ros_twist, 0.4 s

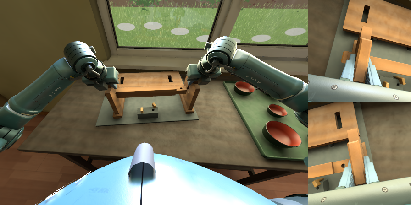R 515 -211 157, 50 1 -87, 1 -100 -1, 20. L 514 152 156, 50 -4 -86, 1 -100 5, 20. Base. Camera 109 -6 478, 68 -5 -74, -7 -100 0

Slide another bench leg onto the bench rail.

right_twist: {linear: {x: -0.001, y: 0.052, z: -0.004}, angular: {x: 0.04, y: 0.00, z: 0.02}}
right_gripper: {position: 0.000}
left_twist: {linear: {x: 0.002, y: -0.004, z: -0.001}, angular: {x: 0.00, y: 0.00, z: 0.00}}
left_gripper: {position: 0.000}
cmd_vel: {linear: {x: 0.000, y: 0.000}, angular: {z: 0.000}}
